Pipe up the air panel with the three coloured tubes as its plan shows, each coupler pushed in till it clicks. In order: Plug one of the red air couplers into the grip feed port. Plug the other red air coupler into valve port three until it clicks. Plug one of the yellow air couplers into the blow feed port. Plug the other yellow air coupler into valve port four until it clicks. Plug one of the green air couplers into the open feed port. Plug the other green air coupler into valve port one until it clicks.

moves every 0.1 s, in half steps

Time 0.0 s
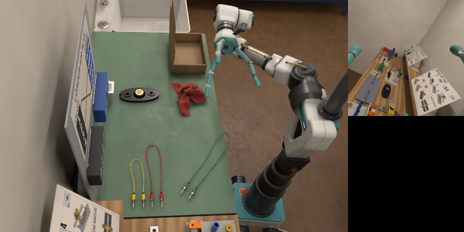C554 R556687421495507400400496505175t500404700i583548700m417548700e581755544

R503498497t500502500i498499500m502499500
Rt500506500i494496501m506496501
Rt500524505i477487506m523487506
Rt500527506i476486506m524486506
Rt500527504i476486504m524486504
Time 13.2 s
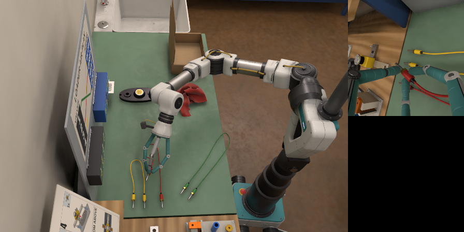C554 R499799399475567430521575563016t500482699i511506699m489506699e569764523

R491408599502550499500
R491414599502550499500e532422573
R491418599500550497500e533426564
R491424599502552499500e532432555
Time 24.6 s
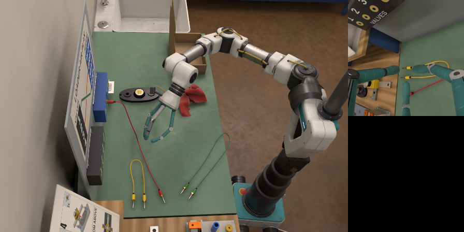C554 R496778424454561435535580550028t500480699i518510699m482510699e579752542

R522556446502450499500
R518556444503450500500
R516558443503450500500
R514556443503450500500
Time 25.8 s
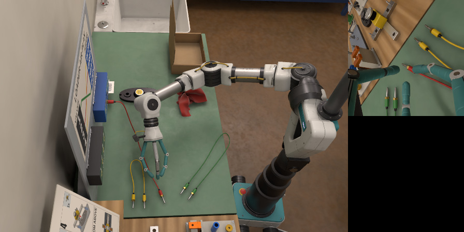C554 R507809397518566427485575564028t500480699i518510699m482510699e564771505

R502564485504468502500
R503550492501478502500
R502528496501488502500
hold
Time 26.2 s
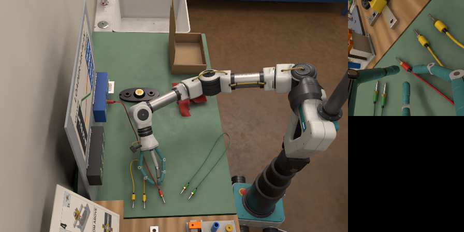C554 R507818396528567431475575562028t500480699i518510699m482510699e562772495

hold
hold
hold
R508504485t500501500i499499500m501499500
R513508473500498500500t500507498i491495497m509495497
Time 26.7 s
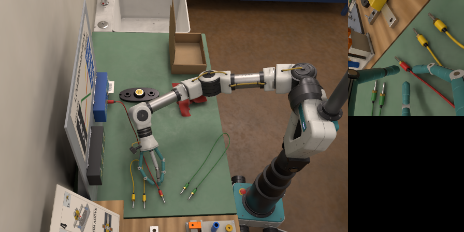C554 R507819396528567431474574562028t500480699i518510699m482510699e562772494

R520516459502496499500t500502500i499499500m502499500
R521518455t500504499i495497499m506497499
R518524460501496502500t500498502i503502502m497502502
R515526471501498502500t500498501
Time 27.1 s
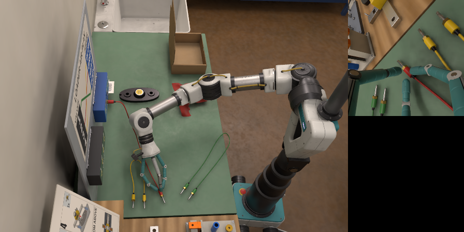C554 R510822389530567432473574562017t500484699i513507698m488507699e562774490

R510526481
R508522488
R506514492m499500500
hold
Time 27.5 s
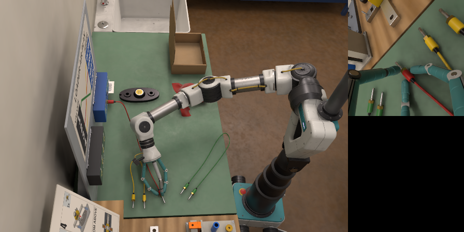C554 R511825387530567432473574562021t500482700i515507699m486507699e563775488

R505508496
Ri501504501m498504501
Ri501505501m498505501
Ri502506502m497506502
Ri485496498m514496498
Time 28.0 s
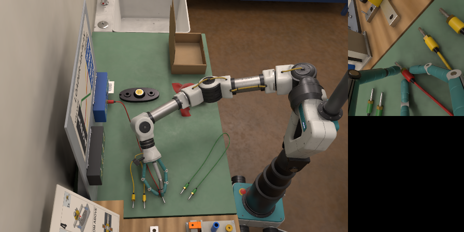C554 R511825387530567432473574561020t500482700i514506699m486506698e563775488

hold
Ri489497498m511497498
Ri491502498m510502498
R503502497i491503498
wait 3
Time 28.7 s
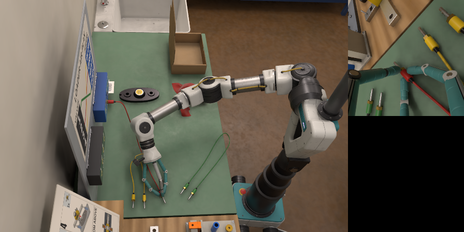C554 R511826387530567432473574562014t500482700i511502699m489503699e563775488

hold
hold
Ri483496494m518496494
Ri479497492m521497493
Ri477500492m523500492
Ri476502492m524502492
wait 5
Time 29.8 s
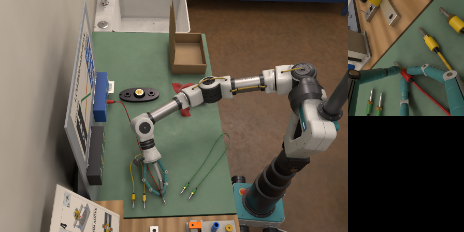C554 R511826387530567432473574561014t500482700i510502699m490503699e563775488

Rt500492500i509505499m491505499
Ri507504498m493504498
Ri507504498m493504498
Rt500498500i510507500m490507500
